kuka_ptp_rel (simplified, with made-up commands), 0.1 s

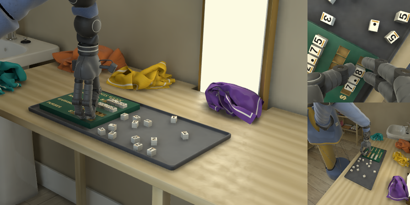R joints -37 133 23 133 -52 11 -22, 552 -363 48, 0 0 -100, -100 -1 0, 13, tips 0 -18 177, 15 15 177, -15 20 179. Torso joints 577. Base. Camera -769 -947 629, 90 26 -36, 29 -96 2

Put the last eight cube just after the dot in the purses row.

GRIP(20.5)
SET_thumb({thumb_x 0.0, thumb_y -1.7, thumb_z 0.1})
SET_index({index_x 0.0, index_y 1.1, index_z 0.0})
SET_middle({middle_x 0.0, middle_y 1.2, middle_z 0.1})
